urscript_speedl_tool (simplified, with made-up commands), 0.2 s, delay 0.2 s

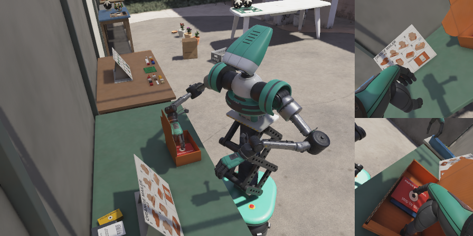R -73 1074 1435, 0 100 -2, 29 -2 -96, 96, tips 15 -11 123, 24 102 126, 6 107 125, -10 40 62, -21 39 58. L 152 959 999, -22 97 -2, 96 22 16, 47, tips 15 -16 125, 21 -78 126, 4 -78 126, -13 -78 121, -28 -80 109. Base. Camera 1122, -4 53 85, 100 8 0

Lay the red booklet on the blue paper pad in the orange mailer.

right: speedl(in_tool([0.004, -0.164, 0.001, 0.00, 0.00, 0.00]), a=5)
right: rq_move(0)
right: set_thumb([0.000, 0.000, 0.000])
right: set_index([0.000, 0.000, 0.000])
right: set_middle([0.000, 0.000, 0.000])
right: set_ring([0.001, 0.000, 0.009])
right: set_little([0.000, 0.000, 0.000])
left: speedl(in_tool([0.000, 0.000, 0.000, 0.00, 0.00, 0.00]), a=5)
left: rq_move(132)
left: set_thumb([0.000, 0.000, 0.000])
left: set_index([0.000, 0.000, 0.000])
left: set_middle([0.000, 0.000, 0.000])
left: set_ring([0.000, 0.000, 0.000])
left: set_little([0.000, 0.000, 0.000])
set_base([0.000, 0.000, 0.00])
